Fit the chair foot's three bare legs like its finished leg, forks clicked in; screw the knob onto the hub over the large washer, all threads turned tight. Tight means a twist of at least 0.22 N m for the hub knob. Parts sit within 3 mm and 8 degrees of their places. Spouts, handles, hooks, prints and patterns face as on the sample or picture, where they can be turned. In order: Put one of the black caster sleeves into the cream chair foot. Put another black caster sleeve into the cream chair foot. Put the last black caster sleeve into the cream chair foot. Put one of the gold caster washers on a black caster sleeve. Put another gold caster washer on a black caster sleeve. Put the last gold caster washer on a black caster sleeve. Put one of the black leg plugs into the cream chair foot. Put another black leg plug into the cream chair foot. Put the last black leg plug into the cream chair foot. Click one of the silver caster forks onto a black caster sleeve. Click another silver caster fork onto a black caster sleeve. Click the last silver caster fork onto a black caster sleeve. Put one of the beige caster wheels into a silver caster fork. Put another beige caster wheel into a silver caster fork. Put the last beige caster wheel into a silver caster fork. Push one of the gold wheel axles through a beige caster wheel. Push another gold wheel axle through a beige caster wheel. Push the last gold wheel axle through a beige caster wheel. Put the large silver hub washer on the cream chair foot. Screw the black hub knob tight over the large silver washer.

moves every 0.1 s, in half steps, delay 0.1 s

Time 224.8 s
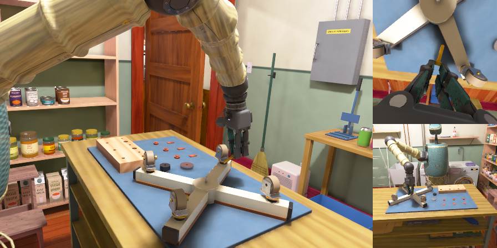C515 R553580465512599505462500593014e496479363

R593510448486500527500
R591510449489500528500
R588516448489500528500
R579522443488500526500
R566526443487500524500e524578562
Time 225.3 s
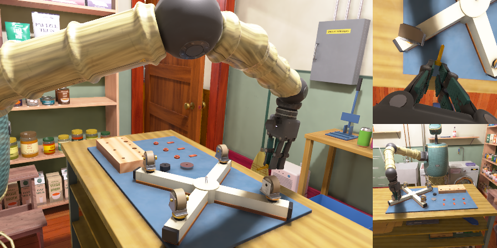C515 R578584451484599495462499593014e503497376

R543524452489500519500
R524522462491500513500
R506512475495500507500
R496504487
R493500495498500501500
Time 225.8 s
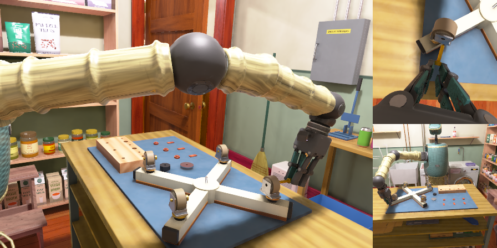C515 R587589440470595488463500593014e505507383

hold
hold
hold
hold
hold
hold
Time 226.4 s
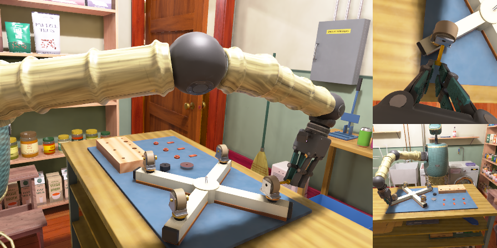C515 R586589440470594488463500593014e505507383

hold
R497498499
R496498497
R495498498
R495498498
R496498497
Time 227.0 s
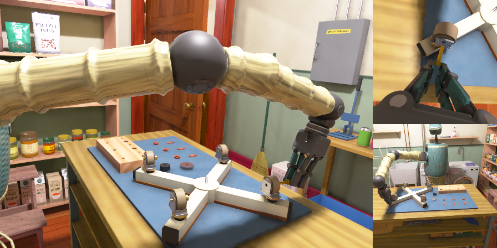C515 R586589439470594488463500593014e505507382

R495498498
R493498499
R490498498
R488498497
R485498496
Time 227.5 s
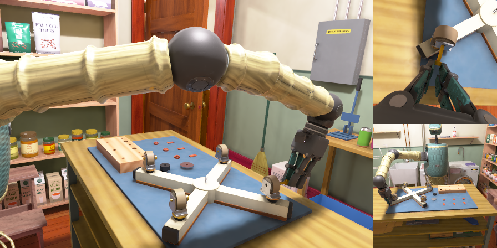C515 R584589438470595488463500593014e505505379

R481500494
R481500494
hold
hold
hold
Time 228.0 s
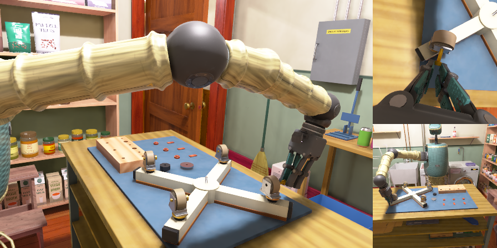C515 R582589438470595488463500593014e504503377

R489500496
R484500494
R479500493
R473500491
R473500491
R475500490
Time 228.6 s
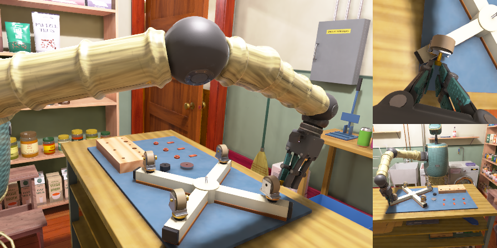C515 R579589437470595488463500593014e504501372

R478500491
R480500492
R484500494499498503500
hold
hold
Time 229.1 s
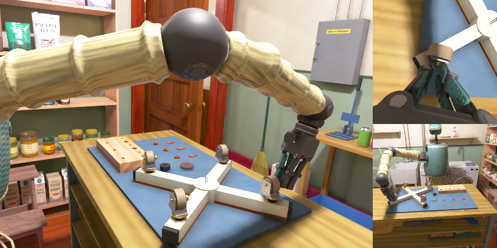C515 R576589435470595488462500593014e503499369

R489500496
hold
R488500495
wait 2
R495500498
R501500502
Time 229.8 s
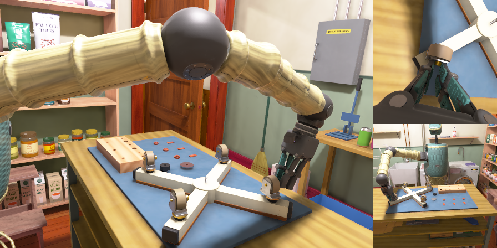C515 R576589435470595488462500592014e503499370

hold
R500500500500500500514
hold
hold
hold
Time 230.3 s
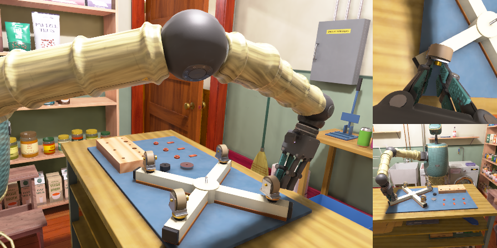C515 R576589435469594488462499593028e503500370

hold
hold
hold
R504490505
R506476513499504498503
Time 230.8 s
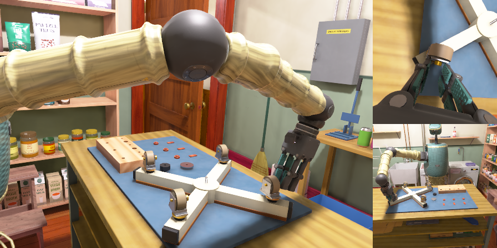C515 R577589435469594488462500593028e503500371

R493458526500508496500e497484499
R475446539502514495514e491468491
R453448554503518492500e485454487
R432458566503522492513e484450486
R422468574503524492500e482452486
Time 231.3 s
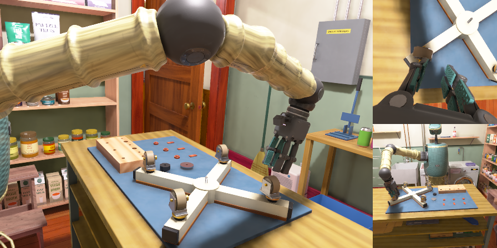C515 R568577447473596493476500597053e500490369

R421478574503524492512e484458494
R419486575500522491500e486464503
R417492576500522491504e485460510
R417496576503524492500e485460519
R419498575503524492500e484462526
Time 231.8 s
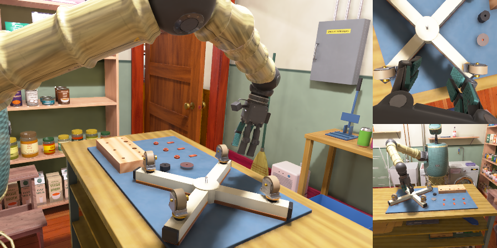C515 R545574468481598499498500600069e496479371

R419502575500524491500e484464535
R419508575500524491500
R419516575500522491500
R422522572498522492500
R424534568498524492500
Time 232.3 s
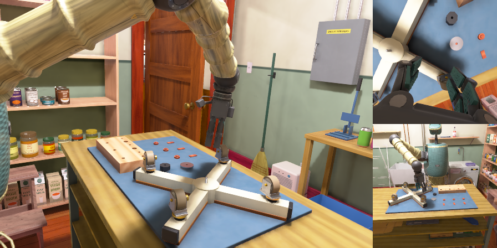C515 R523577488490600501520501598069e491468384

R428546566498524492500e484484572
R437560558498522492500
R448574548498522492500
R462580536498520492500
R472574525499516494500
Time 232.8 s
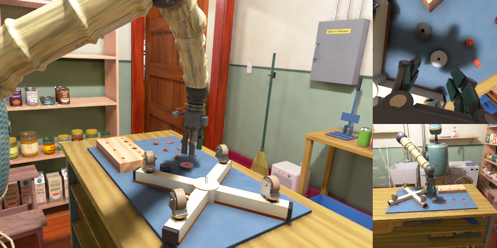C515 R508595502498600500540501591069e486467406

R486552511498510496500
R495530504
R500512500502502499500
R500504500
hold
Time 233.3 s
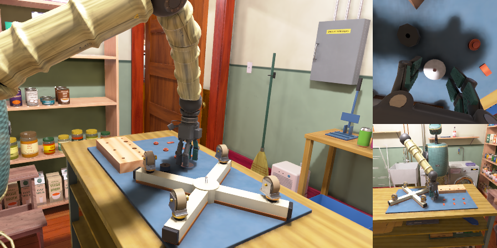C515 R506603504500600500545500589069e486469412

hold
hold
hold
R500506500
R498514501
R498516501
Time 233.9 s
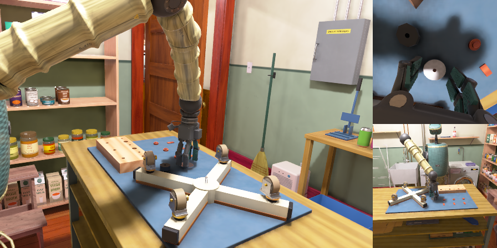C515 R506605504500600500545500589069e486470413

R500512500
hold
hold
R498500501500500500460
R498500501500500500460
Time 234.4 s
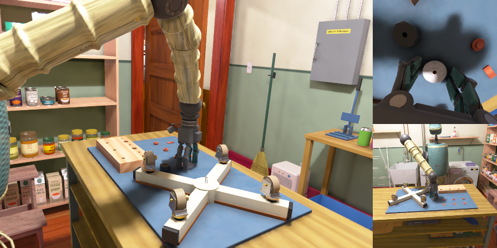C515 R506606504500600500545500589069e487470414

R500500500500500500460
R500500500500500500460
R500500500500500500490
R498500501500500500490
R498500501500500500490
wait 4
R500490500e502500490
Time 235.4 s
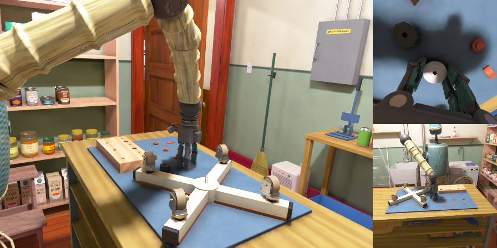C515 R506606504500600500545500589049e487471414

R501476497
R502458490
R503442479
R508434461
R514436442
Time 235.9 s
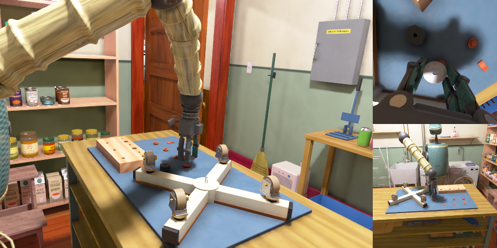C515 R507594499500600500545500589049e485464405

R520446423
R523460411e500478409
R525472405e503486405
R525482401e499490407
R524490399e495494409
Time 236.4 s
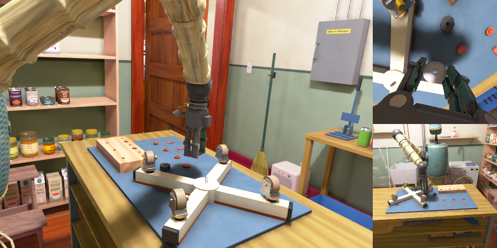C515 R513584475500600501545499589049e484457380

R524494399e495498411
R524500404e495502418
R522510413e496508428
R516518432
R512520452
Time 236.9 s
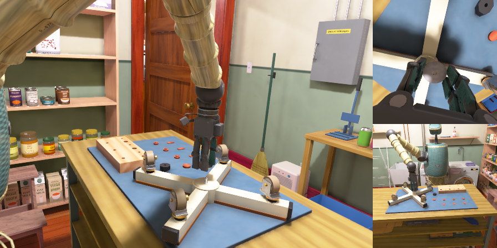C515 R519586450500600501545500589049e483459358

R507516474
R502514490
R499506498
hold
R498498501
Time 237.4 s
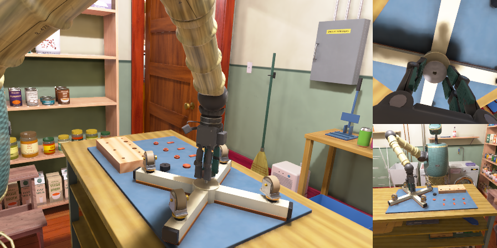C515 R521589446500600500545500589049e483460356

hold
hold
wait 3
R500500500
R501502502
R499502503
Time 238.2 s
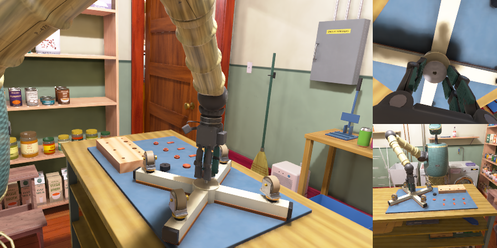C515 R521589446500600500545500589049e483460357

R498502501
R498504501
R498506501
R498506501
R498504501
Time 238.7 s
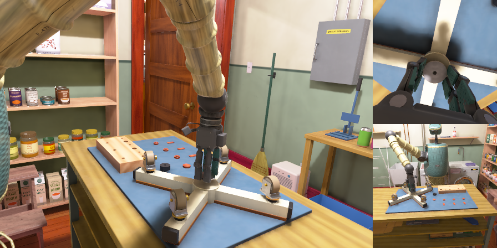C515 R520591447500600500545500589049e484460357

R500504500
R500504500
hold
hold
hold
R498510501
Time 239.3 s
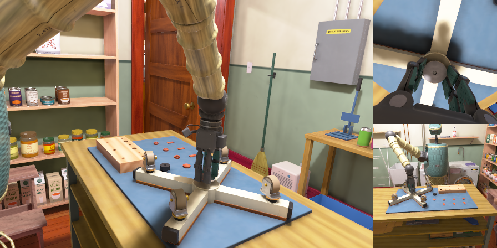C515 R521591447500600500545500589049e484461358

R498522501
R500522500
R500514500500500500517
hold
hold
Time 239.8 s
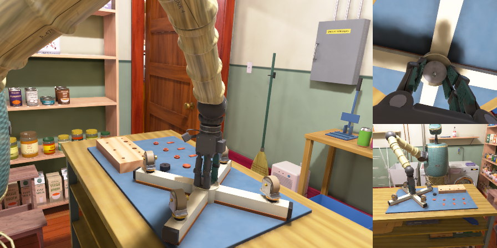C515 R520596446500600500545500589063e485462359

hold
hold
hold
R498488501
R496474506500500500495
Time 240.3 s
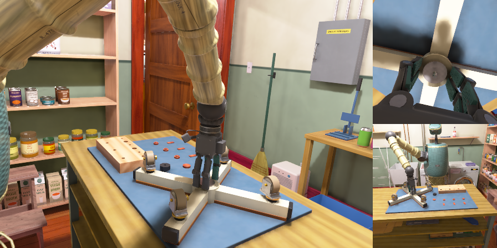C515 R520595447500600500545500589066e485462359

R485458519500502500500e490484498
R471454536500504500492
R456466560500506500500
R445484578500506500500
R437494589500508500500e491480582
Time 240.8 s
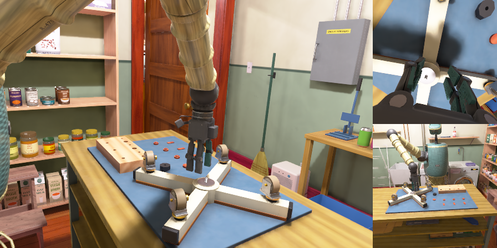C515 R511586459500600500549500587055e482455368

R434502588500508500500e491484587
R434508588500508500500e491488591
R436512587500508500500
R436522587500508500500
R439532581501510502500
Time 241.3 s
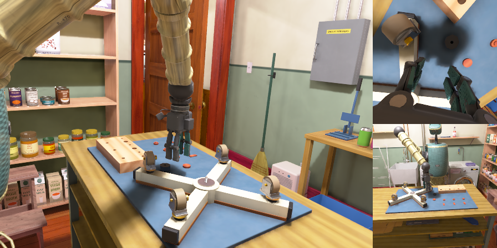C515 R493589483500600499555500583055e479452394

R452542566501508502500
R464548549502506499500
R478540528e503520543
R490524512e508516516
R498512501e504508505
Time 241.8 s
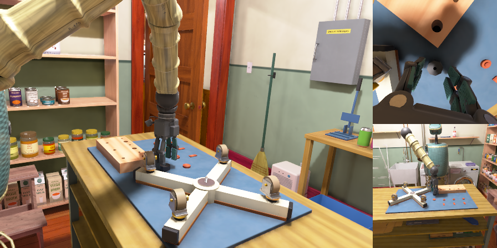C515 R485600494500600499559500580055e478456410

Re500502500
hold
hold
hold
hold
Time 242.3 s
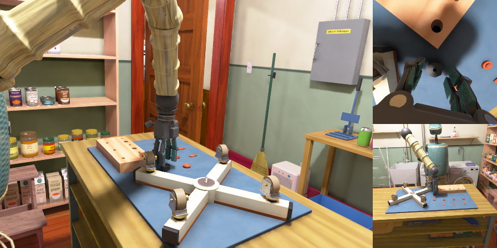C515 R485600494500600500559500581055e478456410

R500506500500502500500
R498512501
R498520501
R500524500
R500520500
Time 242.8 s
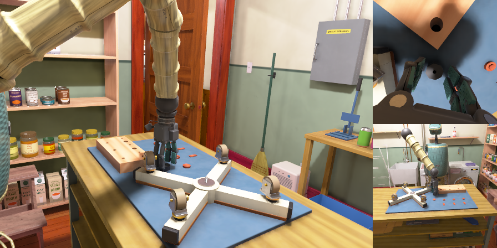C515 R485604494500600500560500580055e478458413

R500512500
hold
hold
R500498500500500500460
R500500500500500500460
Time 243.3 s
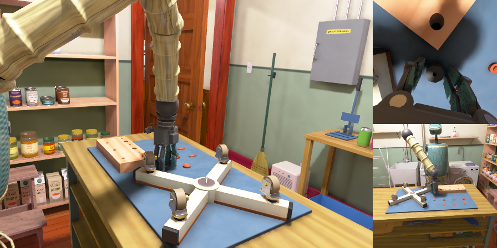C515 R485606494500600500560500580052e479459414

R500500500500500500460
R500500500500500500462
hold
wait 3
R500490500
R499476498
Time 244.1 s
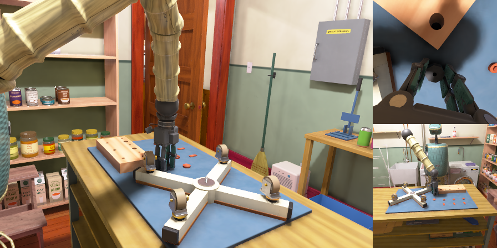C515 R485605494500600500560500580038e479458413

R503456492
R512442483
R524432468
R535432454
R545442438e506484408
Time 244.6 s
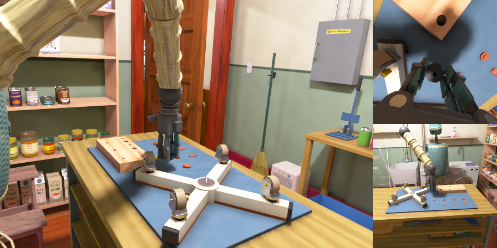C515 R490590488500600500560500580038e477451399

R553454427
R559470420
R562480416
R562488416
R563492416e509516418
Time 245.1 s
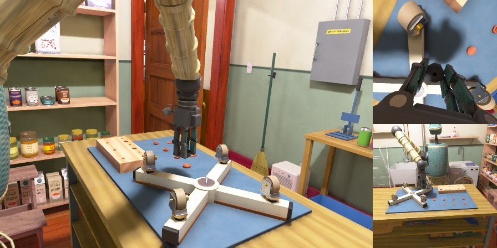C515 R506581466500600501560500580038e478450374

R560502417
R557510425
R545516442
R531520458
R515518477
